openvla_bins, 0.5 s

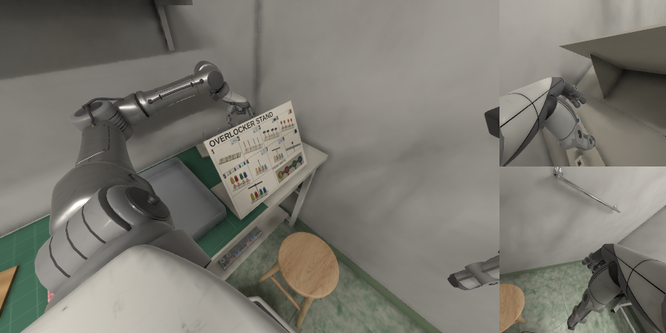R 312 132 195, 0 71 70, 99 7 -7, 104, tips 9 -10 133, 25 112 135, 7 113 135, -11 113 131. L -41 -187 734, 0 71 71, -95 22 -22, 69, tips 12 -9 134, 25 -94 136, 7 -94 136, -11 -44 71. Base. Camera 553, 0 -71 -70

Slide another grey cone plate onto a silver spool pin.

128 128 128 128 128 128 255 128 128 128 128 128 128 128 128 128 128 128 128 121 153 114 128 144 143 170 128 128 128 128 128 128 128 128 128 128 128 128 128 128 128
